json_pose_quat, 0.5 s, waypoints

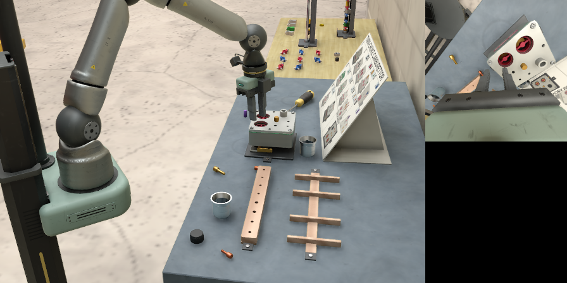R 532 -94 131, 3 -7 -100, 96 26 1, 28. Base. Camera -150 -1234 746, 37 80 -47, 90 -44 -4
{"arm": {"position": [0.532, -0.094, 0.131], "rotation": [0.033, 0.607, 0.794, -0.018], "gripper": 0.028}, "base": [0.000, 0.000, 0.000]}

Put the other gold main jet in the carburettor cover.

{"arm": {"position": [0.380, -0.119, 0.093], "rotation": [0.089, 0.564, 0.819, -0.060]}}
